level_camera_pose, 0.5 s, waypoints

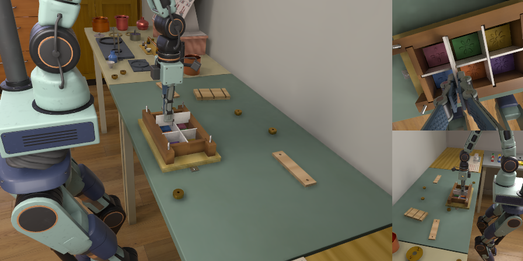R -60 485 893, -1 100 0, 37 0 -93, 3. Base. Camera 564, 3 51 86, 100 -6 0
R485621473499600500537500407003 B500500500

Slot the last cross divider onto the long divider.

R485624473500600500537500407000
